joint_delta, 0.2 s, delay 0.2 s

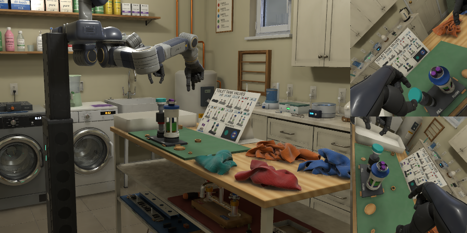R joints 80 87 -75 105 104 -71 -21, 439 -282 316, 0 0 -100, 71 70 0, 46, tips 15 5 124, 15 89 126, 6 43 74, -10 40 66, -21 39 60. L joints 27 107 -81 119 72 -84 83, 402 18 333, 1 0 -100, -98 22 -1, 18, tips 15 -24 124, 15 -70 126, 7 -43 72, -10 -41 64, -22 -40 58. Torso joints 704. Base. Camera -468 -1840 451, 46 87 -15, 88 -47 0

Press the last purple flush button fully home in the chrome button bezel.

R500500500500500500500499t500500500i500501500m500500500r500500500l500500500 L772406634637561506290499t500501500i500500500m500500501r500501501l501500501 B500500500
